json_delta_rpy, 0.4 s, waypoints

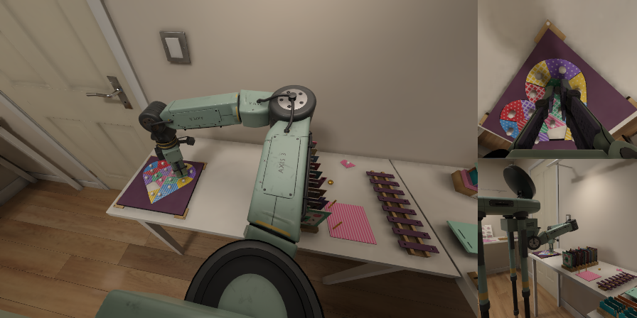R 577 310 37, 0 0 -100, -77 -63 0, 10. Base. Head 10 48. Camera 234 14 538, 66 12 -74, 17 -98 0

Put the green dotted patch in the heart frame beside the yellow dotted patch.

{"arm": {"position": {"x": 0.0, "y": 0.3, "z": -3.8}, "grip": 0.06}}
